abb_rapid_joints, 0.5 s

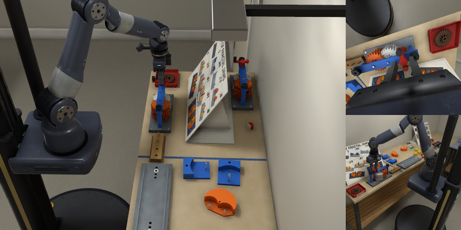R joints -43 36 86 -1 57 44, 403 316 943, 2 0 -100, 2 100 0, 34. Torso joints 505. Base. Camera 527 -1120 2022, -4 75 -67, 100 4 -2
MoveAbsJ [-42.9,36.4,85.7,-0.6,56.9,44.1], vmax, fine, tool0;
g_MoveTo 34.5;
Set_torso [505.0];
Set_base [0.0,0.0,0.0];

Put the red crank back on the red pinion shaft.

MoveAbsJ [-42.9,25.7,87.3,-0.6,65.9,44.1], vmax, fine, tool0;
g_MoveTo 69.5;
Set_base [0.1,0.0,0.0];
